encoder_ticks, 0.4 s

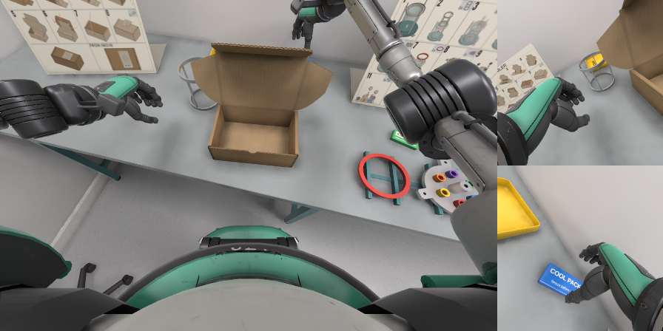R joints 80 16 -45 42 43 -56 1, 779 -183 87, 11 -4 -99, 97 24 9, 85, tips 15 -4 125, 21 97 125, 4 97 125, -13 98 122, -28 98 106. L joints 20 100 -26 140 33 -36 80, 459 244 105, 24 -18 -95, -97 6 -25, 30, tips 15 -25 124, 21 -69 125, 4 -70 125, -12 -70 121, -28 -72 109. Torso joints 193. Base. Head 0 54. Camera 149 0 437, 42 0 -91, 0 -100 0
2958,2227,1534,2529,2541,1412,2062,85,15,-4,125,21,97,125,4,97,125,-13,98,122,-28,98,106,2270,3190,1755,3641,2422,1641,2953,30,15,-25,124,21,-69,125,4,-70,125,-12,-70,121,-28,-72,109,193,0,0,2048,2048,2666

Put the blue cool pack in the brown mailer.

2917,2222,1531,2517,2524,1465,2069,85,15,-4,125,21,97,125,4,97,125,-13,97,122,-28,98,106,2270,3190,1755,3642,2421,1641,2953,29,15,-24,124,21,-69,125,4,-70,125,-12,-70,121,-27,-72,110,193,0,0,2048,2048,2666
